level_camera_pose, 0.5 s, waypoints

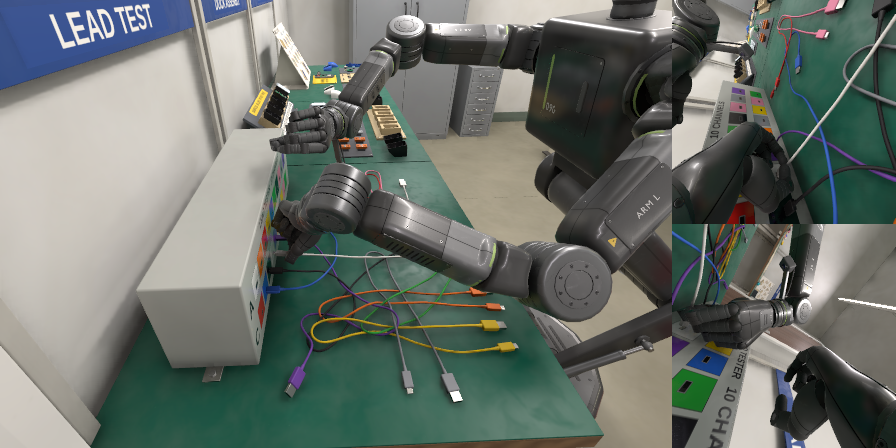R -110 224 557, -88 -2 -48, 47 -22 -85, 10, tips 18 29 106, 17 65 108, 6 44 74, -10 40 66, -21 39 60. L -95 400 490, -53 85 -2, 3 0 -100, 0, tips 18 -39 107, 19 -51 108, 7 -45 65, -10 -42 57, -22 -41 52. Base. Camera 431, -1 56 83, 100 2 0
R472556389412498452547478415010t500500500i500500500m500500500r500500500l500500500 L476600373447585498503500400000t500500500i500500500m500500500r500500500l500500500 B500500500

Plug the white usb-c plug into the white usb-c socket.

R472556389412499452547477415011i500500499 L473600372440580498503500400000t506468473i508527473m500500501
